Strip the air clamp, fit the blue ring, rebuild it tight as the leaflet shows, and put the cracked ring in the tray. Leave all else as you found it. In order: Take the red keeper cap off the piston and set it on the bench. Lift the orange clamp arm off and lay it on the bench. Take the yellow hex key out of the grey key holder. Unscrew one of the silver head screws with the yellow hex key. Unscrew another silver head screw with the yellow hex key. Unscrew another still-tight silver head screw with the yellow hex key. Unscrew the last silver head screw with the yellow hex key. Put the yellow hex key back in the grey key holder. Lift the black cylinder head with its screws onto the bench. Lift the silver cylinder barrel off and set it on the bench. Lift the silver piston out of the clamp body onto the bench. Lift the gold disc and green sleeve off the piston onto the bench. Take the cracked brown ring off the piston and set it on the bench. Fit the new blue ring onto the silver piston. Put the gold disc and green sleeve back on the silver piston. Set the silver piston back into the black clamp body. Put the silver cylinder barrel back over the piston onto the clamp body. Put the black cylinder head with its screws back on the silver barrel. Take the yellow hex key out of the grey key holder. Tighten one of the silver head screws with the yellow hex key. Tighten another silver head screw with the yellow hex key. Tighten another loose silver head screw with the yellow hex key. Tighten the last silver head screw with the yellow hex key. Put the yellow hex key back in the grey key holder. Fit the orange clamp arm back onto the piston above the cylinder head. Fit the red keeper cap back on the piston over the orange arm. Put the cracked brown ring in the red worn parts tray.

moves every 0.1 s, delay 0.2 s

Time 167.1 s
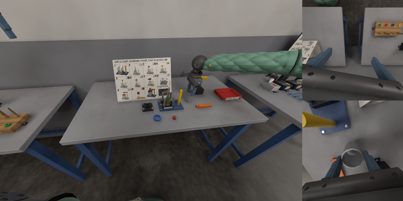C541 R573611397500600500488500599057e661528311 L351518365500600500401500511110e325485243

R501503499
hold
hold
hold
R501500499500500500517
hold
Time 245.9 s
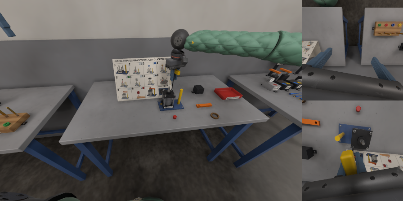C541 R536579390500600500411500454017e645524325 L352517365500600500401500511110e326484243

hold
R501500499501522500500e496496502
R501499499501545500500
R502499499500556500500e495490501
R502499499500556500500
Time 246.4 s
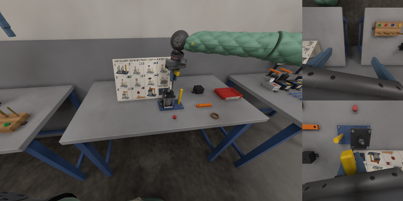C541 R536579390500600500400500494017e645522325 L352517366500600500401500511110e326484243

R502499499500557500500e495491501
R501499499501556500500
R501499498501555500500e495489500
R501499498501555500500
R502500499500556501500e494488500
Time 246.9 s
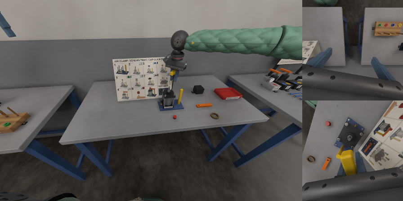C541 R537580390500600500435500576017e644516324 L352517366500600500401500511110e326484243

R501499499500556500500
R501499498500557500500
R501499498501556500500e493488500
R501499498501555501500
R501500498500557500500e491485500
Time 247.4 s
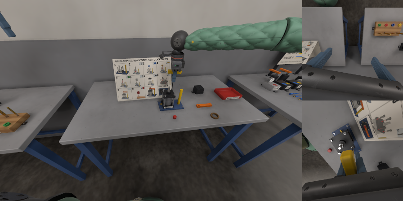C541 R537580390500600500531500595017e643509322 L352517366500600500401500511110e326484243

R500500499500557500500
R500500499500558500500e488484501
R500499499500559500500
R500500499500559500500e488483500
R500500499500558500500
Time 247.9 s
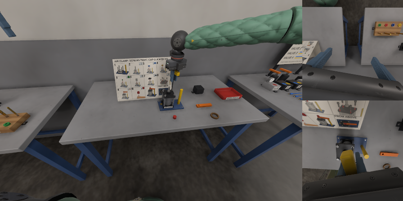C541 R536580390500600500600500509017e640500320 L352517366500600500401500511110e326484243

R500500499501558500500
R500500499501559500500e485481499
R501500499500558500500
R501500499500558500500e483480499
R501500499500559500500
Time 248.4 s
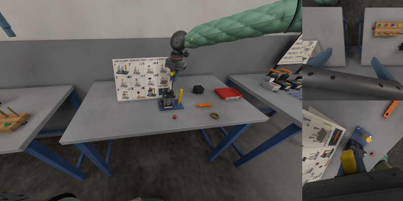C541 R536580390500600500565500424017e635489317 L352517366500600500401500511110e326484243

R501500499500559500500
R501498499500546500500e482483499
R501495499500511500500
R501492499500476500500
R501492498500454500500
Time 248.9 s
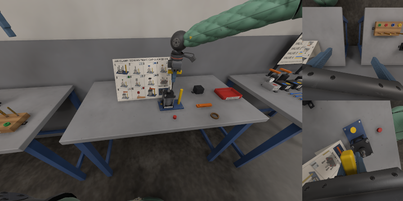C541 R536579390500600500491500400017e629479314 L352517366500600500401500511110e326484243

R502496498500446500500e510523511
R501499498500443500500e508524512
R501499498500442500500
R501499498500441500500e507525511
R501498499500442500500
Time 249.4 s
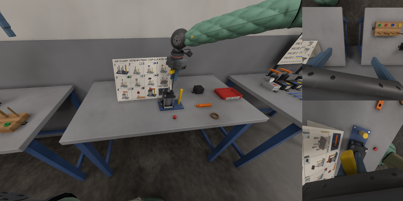C541 R536578389500600500577500436017e636491317 L352517365500600500401500511110e326484243

R501498499500442500500
R502499498500442500500e505522509
R502499499500442500500
R501499499500441500500e503519508
R501499499500442500500
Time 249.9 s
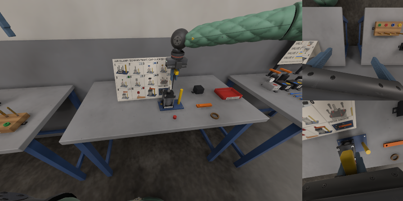C541 R537578389500600500589500546017e641501320 L352516365500600500401500511110e326484243

R501498499500443500500e502518508
R501499499500444500500
R501499500500445500500e501516507
R502499499500444500500
R501498499500444500500e499515507
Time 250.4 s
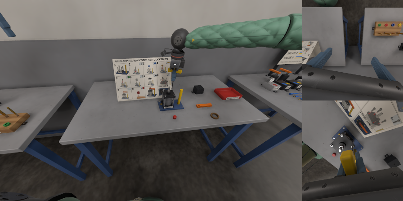C541 R537578390500600500516500599017e643510322 L352517365500600500401500511110e326484243

R501499499500445500500
R501498500500445500500e498516508
R501499500499444500500
R500499499500444500500e497513507
R500500499500444500500
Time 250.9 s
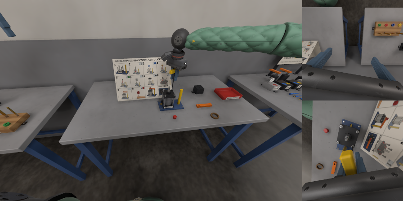C541 R537578390500600500424500565017e645517324 L352517365500600500401500511110e326484243

R500498499500444500500e498512506
R500498499500444500500
R500499498500452500500
R500499498500464500500e496510506
R501501499500478500500
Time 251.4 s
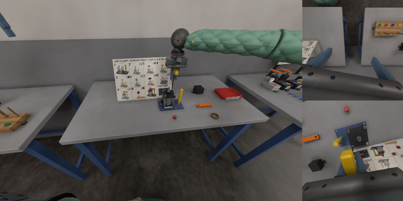C541 R536578390500600500406500467017e645523325 L352517365500600500401500511110e326484243

R501504499
R501505499500498500500
hold
R501500499501500500500
hold
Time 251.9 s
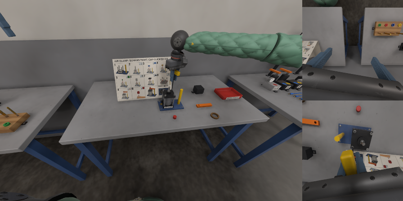C541 R536580390500600500411500454017e645525326 L352516365500600500401500511110e326484243

R501499499
R501499499500512500500
R501499499500534500500e495493502
R502499499500550500500
R502499499501556500500
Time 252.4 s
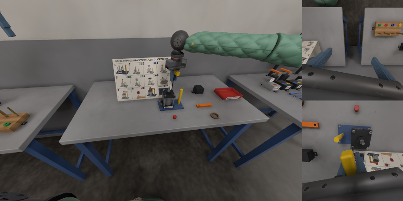C541 R536580390500600500401500485017e645524325 L352517365500600500401500511110e326484243

R502499499501556500500e495491501
R502499499500555500500
R501499499500555500500e494489501
R501499498500556500500
R501499498501555500500e494490501
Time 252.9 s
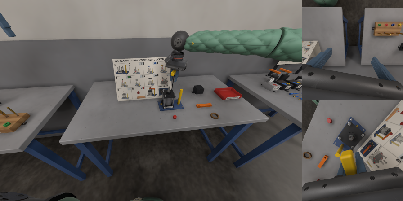C541 R537580390500600500436500577017e645518324 L352517366500600500401500511110e326484243

R501499498501555500500
R501499498500556500500e493488501
R501499498500556500500
R501499498500555500500e493487500
R501499498500556500500
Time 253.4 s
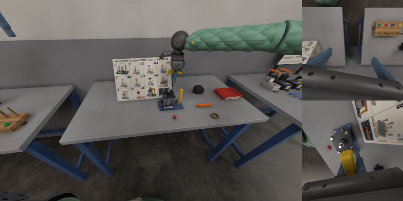C541 R537580390500600500521500598017e643511322 L352517366500600500401500511110e326484243

R501499498500557500500e491486500
R500499498500555500500
R500499499500556500500e490485501
R500499499500558500500
R500499499500559500500e488483500
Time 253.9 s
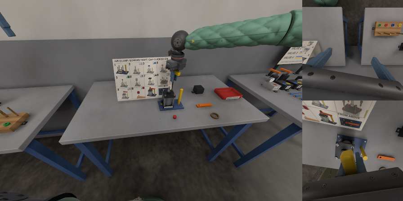C541 R537580389500600500594500533017e641503320 L352516366500600500401500511110e326484243

R500499499500558500500
R501499499500559500500
R501499499500558500500e486482500
R501499499500558500500
R500499499500558500500
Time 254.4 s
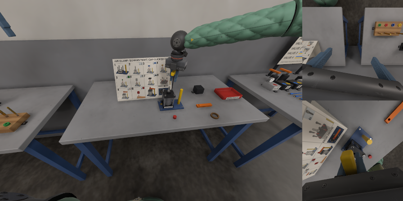C541 R536580390500600500574500432017e637493318 L352517366500600500401500511110e326484243

R500500499500558500500e481479499
R501499499500558500500
R501497499
R501493499500495499500
R501492499500465500500
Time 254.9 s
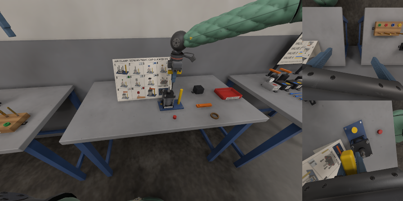C541 R536580390500600501489501401017e630482315 L352517366500600500401500511110e326484243

R501494498500450501500
R502498498500444500500e509524511
R502498498500443500500
R500498498500442500500
R501499498500442500500e505523510
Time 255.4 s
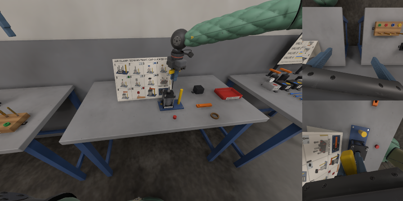C541 R536578390500600500568500427017e636491317 L352517365500600500401500511110e326484243

R501499499500442500500
R502499499500442500500
R502499499500443500500e503520509
R502499499500442500500
R501498499500441500500e502518508
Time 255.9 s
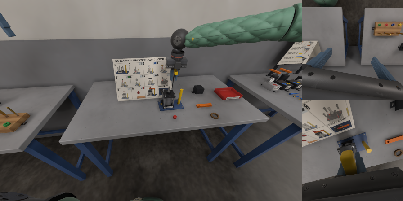C541 R537578389500600500597500524017e641502320 L352517365500600500401500511110e326484243

R501499499500442500500
R501498499500443500500e501517507
R501499499500445500500
R502499499500445500500e500516507
R501499500500444500500
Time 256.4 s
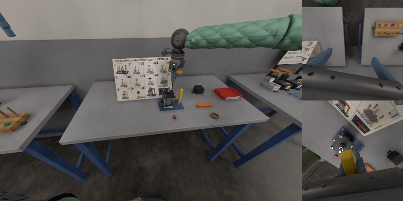C541 R537578390501600500528500596017e643510322 L352516365500600500401500511110e326484243

R501499500500445500500e499515507
R501499499500445500500
R500498499500444500500e498514507
R500498499500444500500
R500499499500445500500e497513507
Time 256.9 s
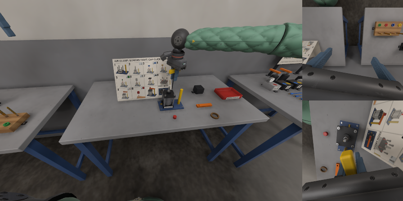C541 R537578390500600500432500573017e645517323 L352516365500600500401500511110e326484243

R501499499500444500500
R500498499500445500500
R500499499500445500500e496512507
R500499499500457500500
R501499498500469499500
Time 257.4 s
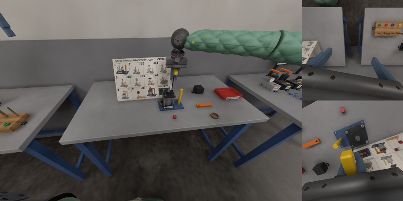C541 R536578390500600500403500474017e645523325 L352516365500600500401500511110e326484243

R501502498500483499500
R501505499
R501504499
hold
hold
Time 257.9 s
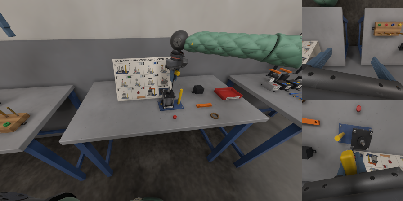C541 R536580390500600500411500454017e646526326 L352517365500600500401500511110e326484243

hold
hold
R501500499500500500500
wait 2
R502500499500523500500e495497503
R502500499500547500500
R502500499500557500500e495490501
R502500498501556500500
R502500498501557500500
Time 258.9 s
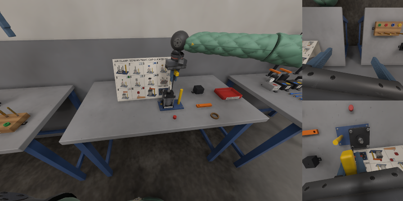C541 R537580390500600500400500496017e646523325 L352517366500600500401500511110e326484243

R502500498500557500500e495491501
R502500499499558500500
R501500498500557500500e493490502
R501500498500558499500
R501500498500557500500e493488501
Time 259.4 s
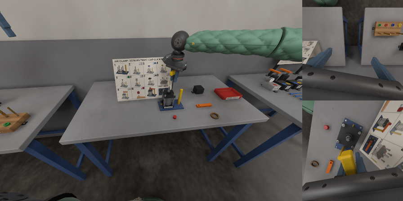C541 R537580390500600500456500590017e645517324 L352517366500600500401500511110e326484243

R501500498500557500500
R501500498500557500500e493487500
R501500498500558500500
R501500498500557500500
R501500498500558500500e491486501
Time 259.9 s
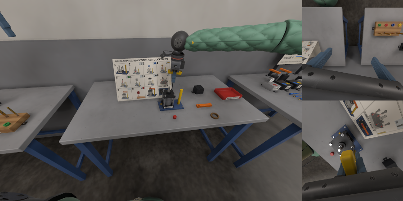C541 R537580390500600500547500589017e643510322 L352517366500600500401500511110e326484243

R501500499500557500500
R500500499500557500500e489485501
R500500499500556499500
R500500499500558499500e488484501
R501500499500557500500
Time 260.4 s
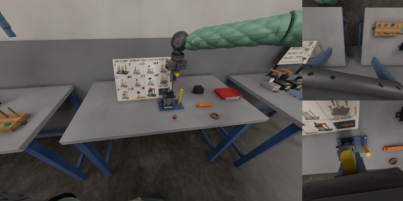C541 R537580390500600500600500502017e640501320 L352517366500600500401500511110e326484243

R501500499500558500500e487483500
R501500499500556500500
R501500499500551499500
R501500499500547500500e485484501
R501500499500545500500
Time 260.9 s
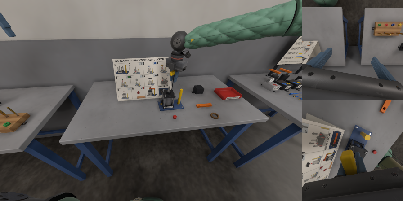C541 R536580390500600500555500416017e636492318 L352517366500600500401500511110e326484243

R501500499500541499500
R501500499500526500500
R501500499500512500500
hold
hold
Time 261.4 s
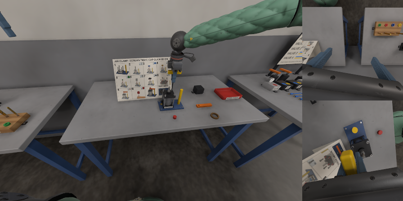C541 R536580390500600500496500400017e633486316 L352517366500600500401500511110e326484243

R501500499500493500500
R501499499500485500500
R501496498500485500500
R501492498500486500500
R499491498501470500500e500509506
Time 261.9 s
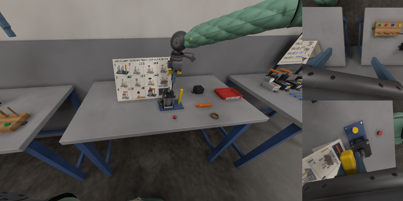C541 R536580390500600500507500400017e634487317 L352517366500600500401500511110e326484243

R497494497500452500500e501516510
R495497497500444500500e502522513
R495497498500442500500e502523513
R496498498500442500500e502522512
R497498498500442500500e502521511
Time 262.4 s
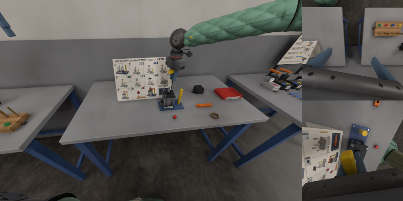C541 R534578389500600500572500431017e636494319 L352516366500600500401500511110e326484243

R496497498500442500500
R496497498500442500500
R495498498500441500500e499519511
R496498498500442501500e498517510
R496498498500442500500e498517510
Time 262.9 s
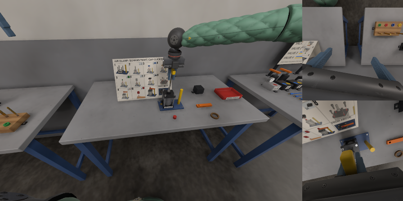C541 R532577389501600500596499529017e639504323 L352516365500600500401500511110e326484243

R496498499500441500500e497519511
R495498499500442500500e496518511
R495498499500441500500e496517510
R495499498500442500500e495516510
R496499498500442500500e495517510
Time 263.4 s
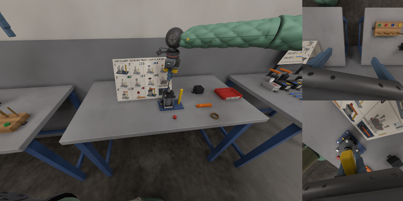C541 R529577389500600500520500598017e639512326 L352517365500600500401500511110e326484243

R495499499500442500500e495516510
R495499499500442500500e494516510
R495499498500441500500e493516510
R495499498500442500500e492515510
R495499498500441500500e492515510
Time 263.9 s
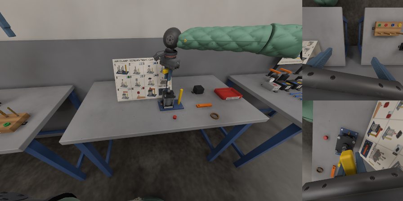C541 R526577389500600501424500565017e638519329 L352517365500600500401500511110e326484243

R494499498500442500500e492514510
R495500498500443500500e492513509
R496499498500446499500
R498499498500464500500
R499498499500487500500
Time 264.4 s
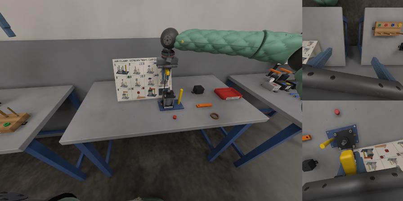C541 R523577388500600500410500456017e636525332 L352517365500600500401500511110e326484243

hold
R501498498500500500500
R501499498
R501500499
R500502499
